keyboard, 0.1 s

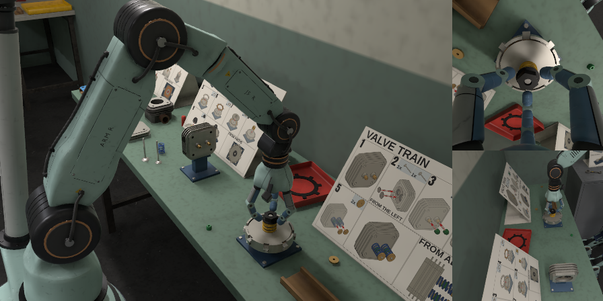R 113 667 842, 0 100 0, -71 0 71, 43, tips 0 -30 146, 25 15 146, -26 14 146. Base. Camera 769, 0 50 87, 100 -1 0

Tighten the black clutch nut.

> q11
